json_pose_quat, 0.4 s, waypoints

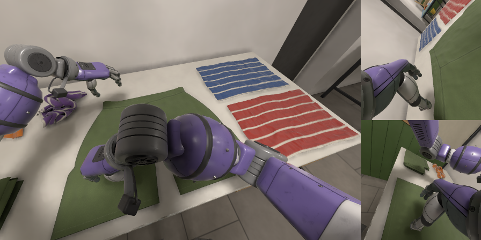R 268 162 918, -1 3 -100, 11 99 2, 73, tips 15 5 125, 21 93 126, 4 93 126, -12 93 122. L 596 280 931, 31 12 -94, -63 77 -11, 72, tips 15 -6 125, 21 -93 126, 4 -92 125, -12 -93 121. Base. Head 0 52. Camera 170 0 1279, 62 0 -79, 0 -100 0
{"right": {"position": [0.268, 0.162, 0.918], "rotation": [0.007, -0.055, -0.998, -0.012], "gripper": 0.073, "thumb": [0.015, 0.005, 0.125], "index": [0.021, 0.093, 0.126], "middle": [0.004, 0.093, 0.126], "ring": [-0.012, 0.093, 0.122]}, "left": {"position": [0.596, 0.280, 0.931], "rotation": [0.171, -0.339, 0.925, 0.003], "gripper": 0.072, "thumb": [0.015, -0.006, 0.125], "index": [0.021, -0.093, 0.126], "middle": [0.004, -0.092, 0.125], "ring": [-0.012, -0.093, 0.121]}, "base": [0.000, 0.000, 0.000], "head": [0.000, 0.907]}

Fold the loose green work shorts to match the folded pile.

{"right": {"position": [0.222, 0.233, 0.901], "rotation": [0.005, 0.064, -0.998, -0.005], "gripper": 0.069, "thumb": [0.015, 0.007, 0.125], "index": [0.021, 0.090, 0.126], "middle": [0.004, 0.089, 0.126], "ring": [-0.012, 0.090, 0.122]}, "left": {"position": [0.603, 0.301, 0.912], "rotation": [0.210, -0.237, 0.948, 0.022], "gripper": 0.071, "thumb": [0.015, -0.005, 0.125], "index": [0.022, -0.091, 0.126], "middle": [0.004, -0.090, 0.125], "ring": [-0.012, -0.089, 0.121]}, "head": [0.000, 0.909]}
